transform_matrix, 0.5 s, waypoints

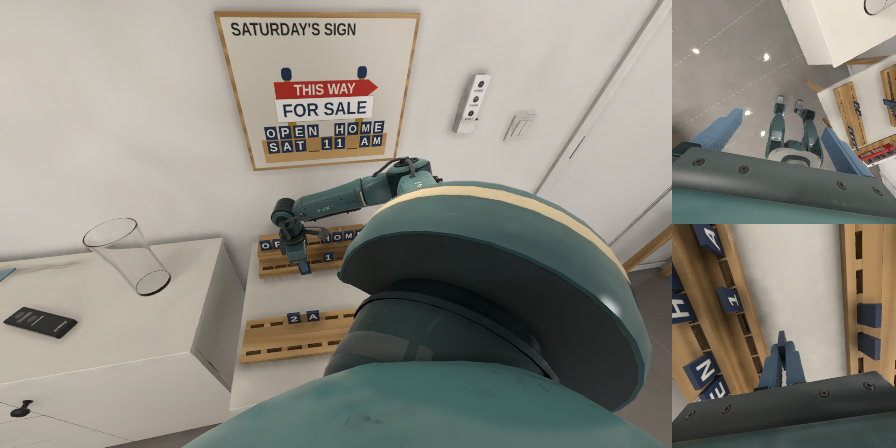R 403 -413 93, -10 -9 -99, -66 75 0, 7. L 383 164 541, 0 0 -100, 0 -100 0, 110. Base. Head -58 40. Camera 74 -72 650, 41 -65 -64, -85 -53 0
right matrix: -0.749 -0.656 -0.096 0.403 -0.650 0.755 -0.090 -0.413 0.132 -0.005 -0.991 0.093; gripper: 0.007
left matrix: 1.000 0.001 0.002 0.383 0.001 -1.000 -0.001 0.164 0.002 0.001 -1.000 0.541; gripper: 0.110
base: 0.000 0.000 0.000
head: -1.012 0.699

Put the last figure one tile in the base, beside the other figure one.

right matrix: -0.737 -0.665 -0.121 0.418 -0.656 0.747 -0.109 -0.484 0.163 -0.001 -0.987 0.082; gripper: 0.000
head: -1.009 0.698
